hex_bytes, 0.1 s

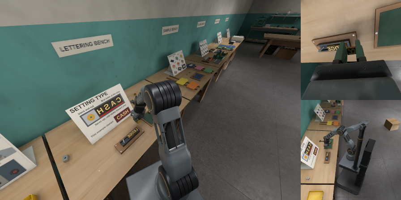R -103 615 483, -21 98 2, 69 13 71, 24. Base. Camera 732, 0 66 75, 100 0 0

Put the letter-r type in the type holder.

7F47A780886980A728D64800800800
